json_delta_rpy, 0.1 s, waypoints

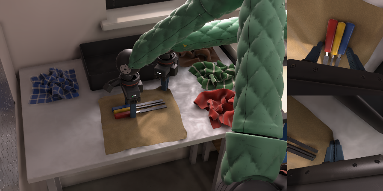R 735 338 25, 0 0 -100, 84 -55 0, 2. L 631 480 19, -1 0 -100, 98 20 -1, 64. Camera -356 519 943, 75 -7 -66, -9 -100 0

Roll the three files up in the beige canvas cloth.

{"right": {"position": {"x": 0.1, "y": -0.2, "z": 0.0}, "rotation": {"roll": 0.0, "pitch": 0.0, "yaw": -0.1}, "grip": 0.00}, "left": {"position": {"x": 4.7, "y": 10.0, "z": 47.1}, "rotation": {"roll": 0.3, "pitch": 0.0, "yaw": 5.5}}}
